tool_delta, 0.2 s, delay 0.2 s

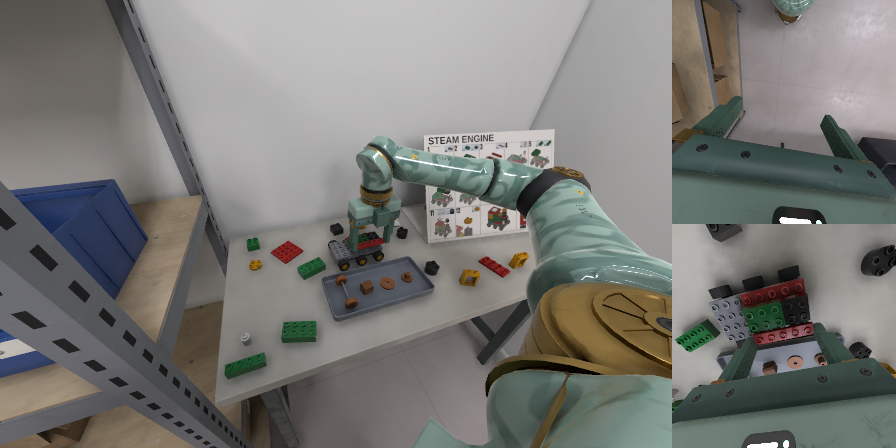R 87 366 430, 1 100 -1, 94 -1 34, 79. L -401 277 -334, 1 100 0, 20 0 -98, 110. Base. Head -42 36. Camera 429, 0 59 81, 100 0 0

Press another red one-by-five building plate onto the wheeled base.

R503498513500500500490 L500500500 E500500
